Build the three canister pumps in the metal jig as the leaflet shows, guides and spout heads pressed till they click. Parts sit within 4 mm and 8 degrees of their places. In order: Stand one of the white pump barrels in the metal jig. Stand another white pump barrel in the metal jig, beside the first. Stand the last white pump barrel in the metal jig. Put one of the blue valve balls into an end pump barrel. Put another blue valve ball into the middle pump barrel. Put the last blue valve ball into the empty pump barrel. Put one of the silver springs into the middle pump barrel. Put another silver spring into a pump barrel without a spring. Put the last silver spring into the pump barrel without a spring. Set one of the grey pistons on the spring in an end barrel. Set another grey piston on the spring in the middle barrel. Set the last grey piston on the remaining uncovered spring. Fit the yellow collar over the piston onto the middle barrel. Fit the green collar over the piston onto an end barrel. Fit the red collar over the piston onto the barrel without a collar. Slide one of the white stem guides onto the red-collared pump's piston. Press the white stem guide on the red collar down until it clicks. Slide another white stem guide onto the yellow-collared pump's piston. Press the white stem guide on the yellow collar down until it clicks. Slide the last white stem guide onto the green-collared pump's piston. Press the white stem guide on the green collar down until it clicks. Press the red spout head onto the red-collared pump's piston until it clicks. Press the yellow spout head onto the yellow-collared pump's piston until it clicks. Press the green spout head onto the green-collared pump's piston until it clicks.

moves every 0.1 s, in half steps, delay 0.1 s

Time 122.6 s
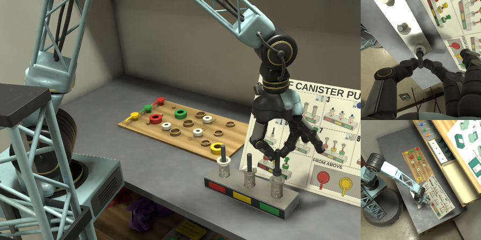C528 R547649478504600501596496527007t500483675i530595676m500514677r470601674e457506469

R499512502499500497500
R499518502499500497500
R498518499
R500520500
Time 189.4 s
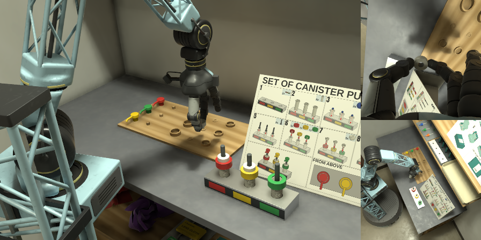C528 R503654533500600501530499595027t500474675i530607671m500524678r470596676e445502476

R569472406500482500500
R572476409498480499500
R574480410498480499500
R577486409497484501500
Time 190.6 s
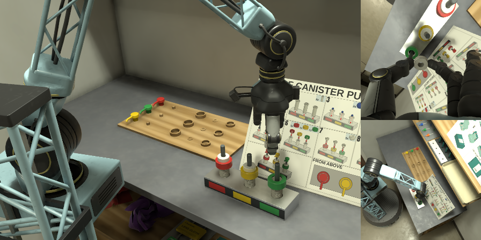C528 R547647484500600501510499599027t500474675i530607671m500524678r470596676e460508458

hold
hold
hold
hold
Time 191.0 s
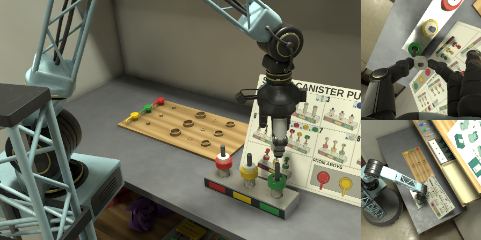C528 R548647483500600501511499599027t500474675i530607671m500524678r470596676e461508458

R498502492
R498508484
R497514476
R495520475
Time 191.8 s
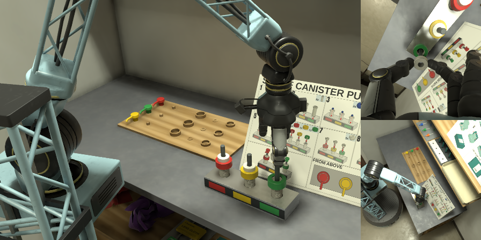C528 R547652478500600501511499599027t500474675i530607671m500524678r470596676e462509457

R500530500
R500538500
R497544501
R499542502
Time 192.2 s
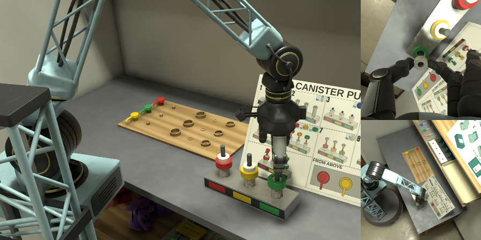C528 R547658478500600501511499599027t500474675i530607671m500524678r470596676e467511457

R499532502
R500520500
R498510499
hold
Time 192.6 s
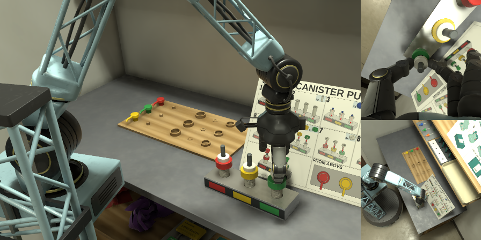C528 R547664478500600501511499599027t500474675i530607671m500524678r470596676e470513457

hold
hold
Rt500507498m500489497r500499500
Rt500499500m500499500r500499500
Rm500501500r500501500
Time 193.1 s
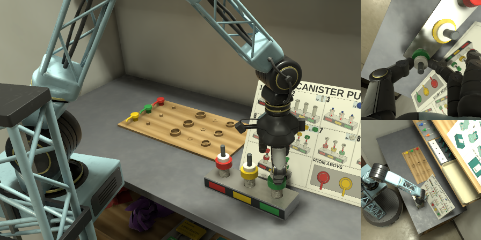C528 R547665478501600501511499599027t500474675i530607671m500524678r470595676e470513457

Rt500499500r500501500
Rm500500499
Rt500499500m500501500
Rt500496500m500504500
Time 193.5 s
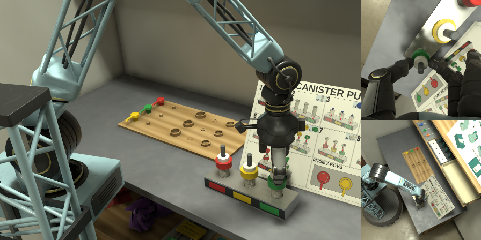C528 R547664478501600501511499599031t500472676i530607671m500526678r470596676e470513457

Rt500495500
Rt500497500i500503498r500505497
Ri500510493r500516491
R500494500t500504500i500517486m500496500r500528481
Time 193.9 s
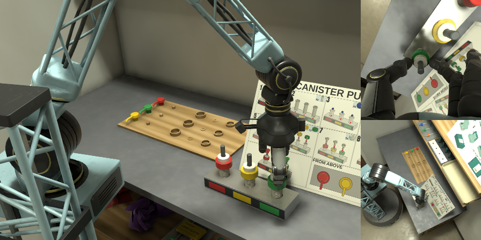C528 R547664478501600501511499599039t500468676i530608670m500530678r470598675e470513457

R501486498t500508500m500492500r500523484
R501480498t500511500m500489500
R500480500t500502499i500506495m500496499r500504497
R500486500t500507498i500503497m500490497r500496503
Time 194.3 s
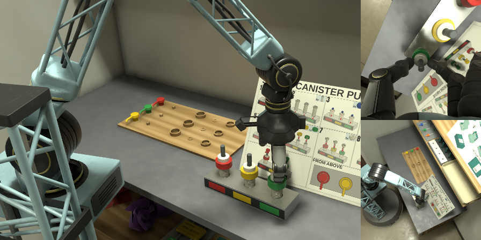C528 R547662478501600501511499599023t500476676i530619662m500522678r470624658e468512457

R500494500t500502500i500505495m500498500r500501500
R500502500t500501500m500499500r500501499
R500506500t500505499i500499501m500493498r500499501
R500506500t500501501i500502499m500500501r500502499
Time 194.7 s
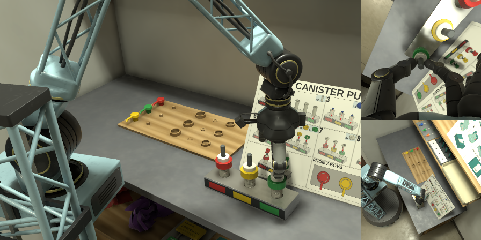C528 R547661478501600501511499599017t500478675i530623658m500518677r470624658e468511457

R500506500t500501500i500501500m500497500r500501500
R500510500t500505498i500495504m500492497r500495504
R500512500t500500501i500500499m500502501r500500499
R498516499i500503497m500505502r500502498
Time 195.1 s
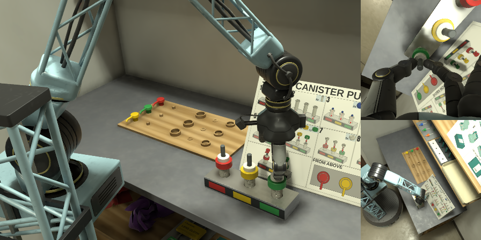C528 R547662478501600501511499599010t500480675i530620661m500513676r470620661e469512457

R498518499i500505496m500507503
R498520499t500498502i500505496m500507504r500506495
Ri500505496m500508504r500505496
Ri500503497m500509505
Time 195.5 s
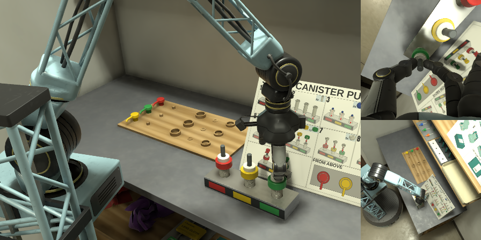C528 R547663478501600501511499599010t500481675i530622659m500515675r470623659e469512457

Rt500497501r500501498
Rm500510505
R498516499t500494502m500513506r500502498
R498508499t500491502m500517506r500505496
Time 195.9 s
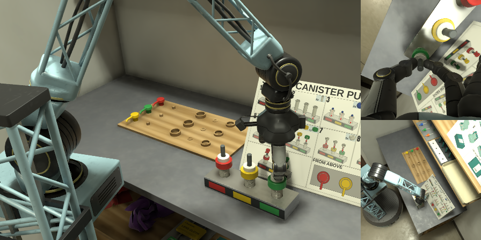C528 R547663478501600501511499599010t500481675i530625657m500515675r470620661e469512457

R498500499t500490501m500518506r500505496
R498500499t500494500m500518506
R499502502t500500499m500516504
Rt500503499m500508502
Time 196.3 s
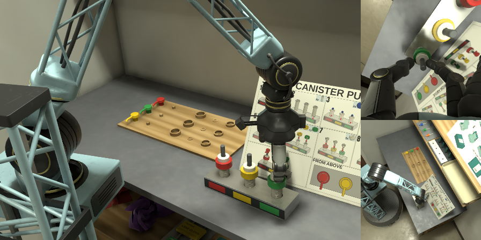C528 R547662478501600501511499599034t500472677i530625657m500529681r470624658e469512457

Rm500494497
Rm500490497
R500496500t500498500m500494497
R500484500t500494500m500502499
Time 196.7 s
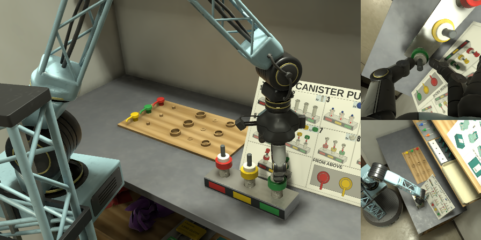C528 R547662478501600501511499599028t500475676i530625657m500526679r470624658e469512457

R500466500t500490500m500507499
R500438500m500507500
R499420502
R496410507
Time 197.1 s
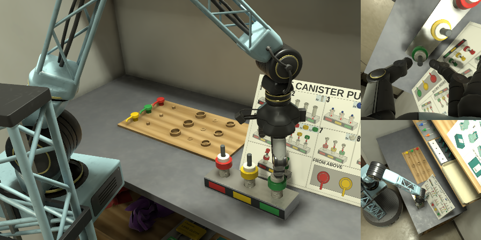C528 R547654478501600501511499599042t500466676i530625657m500532678r470624658e461508457

R486418522
R466442552499496502500
R447472580499492502500
R439498596499488502500
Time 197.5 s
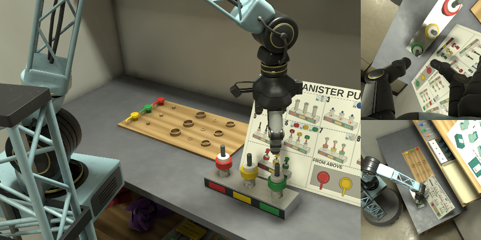C528 R542639485501600501509499600044t500465676i530625657m500532678r470624658e450504461

R441512600502486501500e485494519
R443520601502484501500
R442522599502486501500
R443524601500488500500
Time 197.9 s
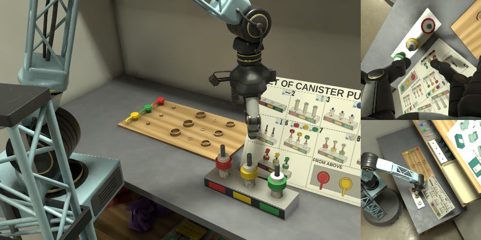C528 R531642505500600501499499600044t500465676i530625657m500533678r470624658e448503466

R444524600500488500500
R443524601502488501500
R444526600502488501500
R444526600502486501500
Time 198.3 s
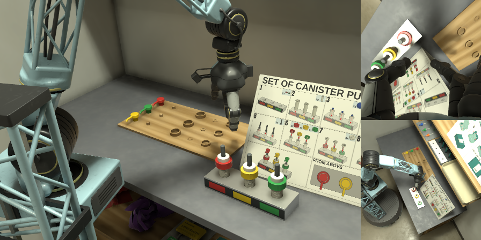C528 R519647525500600500491500600044t500465676i530625657m500533678r470624658e450504473

R446526601502484501500
R446526601500482500500e527514535
R447526599500482500500
R446528601502484501500
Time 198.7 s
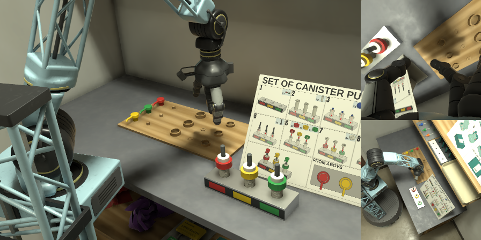C528 R508652545500600500480500598044t500465676i530625657m500533678r470624658e455507480

R447526602502486501500
R447526602501486498500
R447526602501488498500
R447526602502490501500
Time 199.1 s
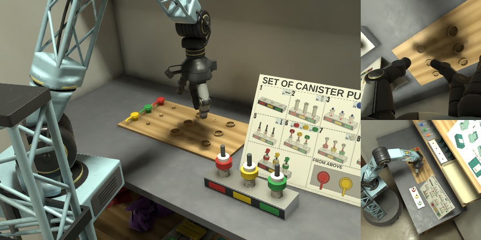C528 R498657565500600499470501595044t500465676i530625657m500533678r470624658e461511492

R450526601502490501500
R452526602502488501500
R450526601501488498500
R450526601501488498500e516538570
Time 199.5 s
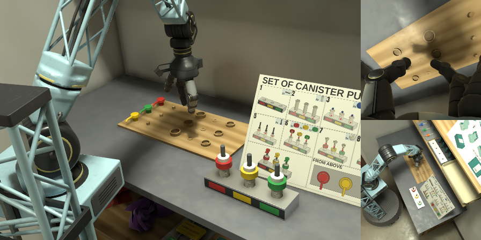C528 R488662586499600500463500593044t500465676i530625657m500533678r470624658e465518507

R452526602501488498500
R454524603502486501500
R451524604502486501500
R451526604503488499500
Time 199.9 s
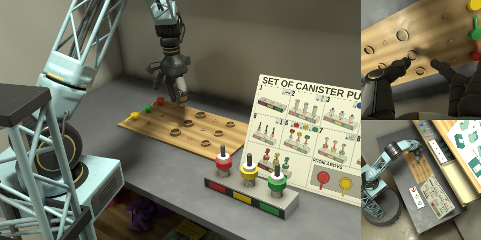C528 R478667607499600499455500589044t500465676i530625657m500533678r470624658e467527522

R452526602501488498500
R454526603501488498500
R455524602501490498500
R456524596503492499500
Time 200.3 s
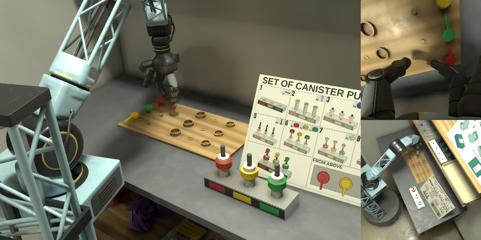C528 R469672628500600499448501585044t500465676i530625657m500533678r470624658e466538538

R462520583503492499500
R472514561
R483508537
R493502514
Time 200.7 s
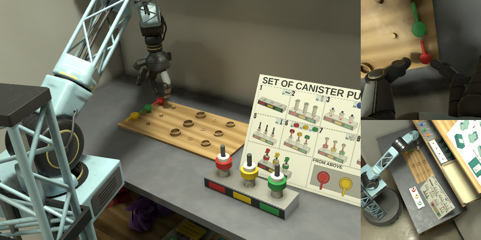C528 R462676643500600499444501583044t500465676i530625657m500533678r470624658e463546548

R499500504
hold
R500500500500498500500
hold
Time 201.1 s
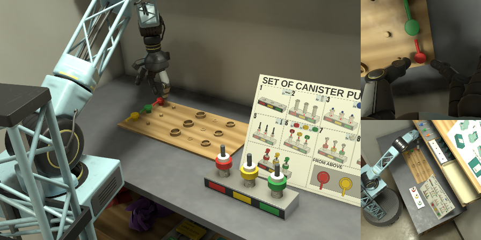C528 R462676644500600500444500583044t500465676i530625657m500533678r470624658e463546548

hold
R501508498
R502516497
R502526497e511514505
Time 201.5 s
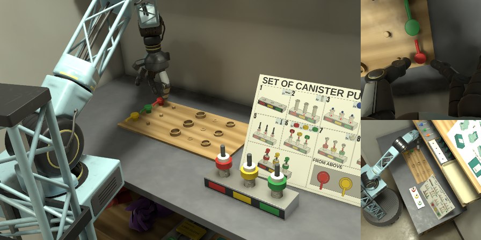C528 R462678644500600500443500582044t500465676i530625657m500533678r470624658e463547549

R501530498t500502500m500498500r500501499
R501528498t500505500m500495500
R500522500m500495500
R500510500t500505500m500495500
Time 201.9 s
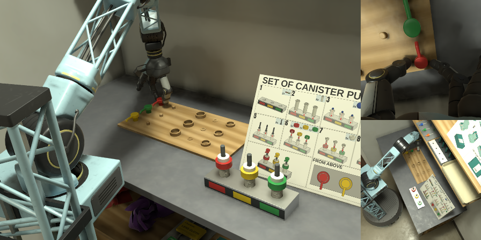C528 R462683644500600500444500583037t500468676i530625657m500529678r470623659e465550550

Rt500505500m500495500
Rt500505500m500495500
Rt500505500m500495500
Rt500502500m500499500
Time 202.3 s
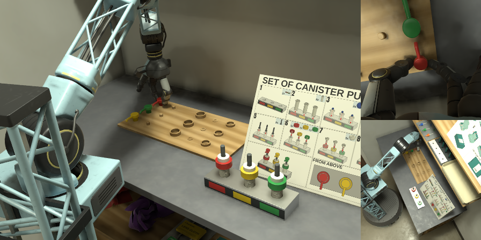C528 R462683644500600500444500583029t500473676i530625657m500525679r470623659e465550550

Rt500508497i500497503m500486495r500500499
Rt500517493i500493506m500472488r500497503
Rt500524490m500462482r500493505
Ri500492506m500464482r500493506
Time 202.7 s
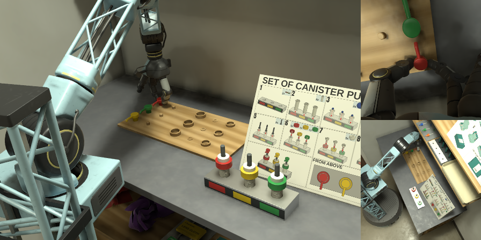C528 R462683644500600500444500583025t500475675i530619662m500523678r470618663e465550550

R500494500t500523491i500492506m500463483r500492506
R500482500i500492506r500492505
R504462491i500492505r500492505
R509444475i500492505r500494504
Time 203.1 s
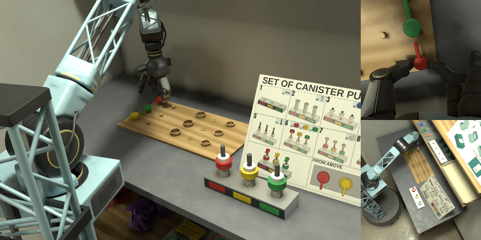C528 R462680644500600500443500582025t500475675i530610668m500523678r470608670e464548549

R519440450i500492505r500492504
R529448423i500492505
R539460404i500493504r500496502
R542466396499502502500r500495502
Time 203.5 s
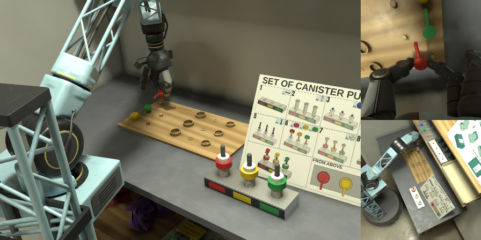C528 R467670630501600500443500582025t500475675i530601674m500523678r470600674e465536536

R540470395r500494502
R539474397499500502500i500498501r500495502
R539476397e509454417
R540478395499500502500
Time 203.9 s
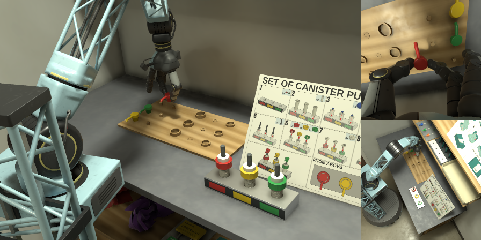C528 R475664609500600501443500582025t500475675i530598675m500523678r470595676e466525519

R543478394
R540480395
R540480395499500502500
R540480395
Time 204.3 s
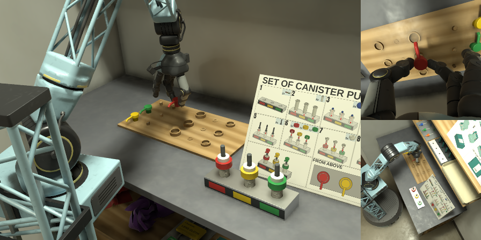C528 R483661587500600501443499582024t500475675i530598675m500523678r470595676e465516503

R542480396
R540480395
R540480395
R540480395
